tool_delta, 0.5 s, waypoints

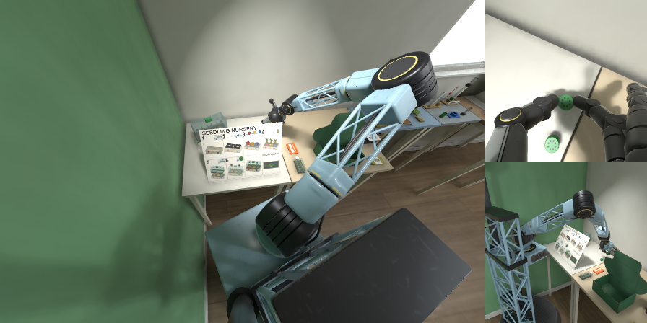R 174 776 871, -31 82 48, 84 0 54, 22, tips 0 -24 175, 30 106 171, 0 21 177, -30 105 171. Base. Camera 843, 0 82 57, 100 0 0

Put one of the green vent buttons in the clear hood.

R572422446507500489485t500512496i500497502m500482493r500490505 B500500500
